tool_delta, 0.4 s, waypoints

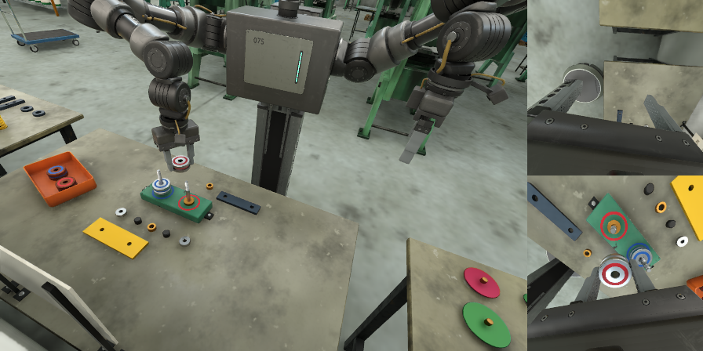R -196 475 582, 0 100 0, -81 0 -59, 51. L 348 274 459, 0 100 0, -54 0 -84, 110. Base. Camera 612, 6 65 76, 100 -10 0

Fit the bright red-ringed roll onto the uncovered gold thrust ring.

R560508488500501500490 L500500500500500500500 B500500500
